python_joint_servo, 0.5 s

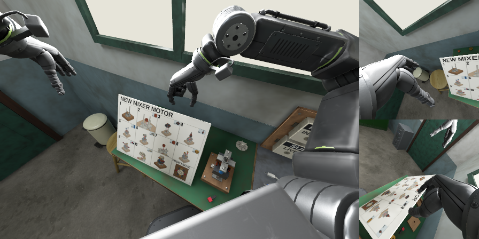R joints 119 59 -92 125 113 -65 8, 393 -117 1152, -4 -2 -100, 49 87 -4, 29, tips 13 11 104, 13 67 105, 5 37 63, -8 34 55, -18 33 50. L joints 150 44 -124 109 100 -68 59, 500 178 1218, 0 0 -100, -100 0 0, 81, tips 13 10 103, 18 -89 104, 3 -90 105, -11 -90 102, -24 -88 86. Torso joints 723. Base. Camera 129 -23 1391, 63 -20 -75, -31 -95 0
right.servo_j([2.083, 1.034, -1.614, 2.185, 1.964, -1.132, 0.139])
right.gripper.move(0.029)
right.move_thumb(0.013, 0.011, 0.104)
right.move_index(0.013, 0.067, 0.105)
right.move_middle(0.005, 0.037, 0.063)
right.move_ring(-0.008, 0.034, 0.055)
right.move_little(-0.018, 0.033, 0.050)
left.servo_j([2.609, 0.771, -2.166, 1.910, 1.742, -1.191, 1.022])
left.gripper.move(0.081)
left.move_thumb(0.013, 0.010, 0.103)
left.move_index(0.018, -0.089, 0.104)
left.move_middle(0.003, -0.090, 0.105)
left.move_ring(-0.011, -0.090, 0.102)
left.move_little(-0.024, -0.088, 0.086)
torso.move(0.723)
base.move(0.000, 0.000, 0.000)

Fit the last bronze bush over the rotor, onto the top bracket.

right.servo_j([2.085, 1.000, -1.615, 2.169, 1.943, -1.129, 0.168])
right.move_index(0.013, 0.068, 0.105)
right.move_middle(0.005, 0.037, 0.062)
right.move_little(-0.017, 0.033, 0.050)
